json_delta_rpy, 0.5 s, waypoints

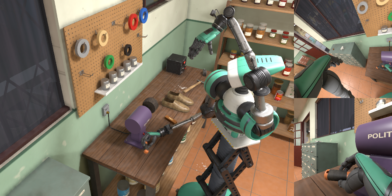R 493 -243 80, 66 52 -54, 74 -33 58, 23, tips 9 24 124, 22 62 125, 3 63 124, -10 43 56, -22 42 51. L 296 -19 880, 0 0 -100, -100 0 0, 96, tips 15 12 123, 21 -106 124, 4 -106 125, -13 -107 122, -28 -104 102. Camera 912 981 1408, -26 -77 -57, -95 31 2

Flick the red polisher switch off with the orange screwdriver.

{"right": {"position": {"x": -19.2, "y": 21.0, "z": 18.4}, "rotation": {"roll": 2.0, "pitch": -0.1, "yaw": 0.4}, "grip": 0.09, "thumb": {"thumb_x": 10.9, "thumb_y": 43.0, "thumb_z": -19.0}, "index": {"index_x": -1.8, "index_y": -19.6, "index_z": -8.3}, "middle": {"middle_x": 1.4, "middle_y": -18.0, "middle_z": -8.8}, "ring": {"ring_x": -0.4, "ring_y": 0.2, "ring_z": -0.3}, "little": {"little_x": 0.1, "little_y": -0.6, "little_z": 0.2}}, "left": {"position": {"x": 1.8, "y": -0.7, "z": -0.2}, "rotation": {"roll": 0.0, "pitch": 0.1, "yaw": 0.0}}}
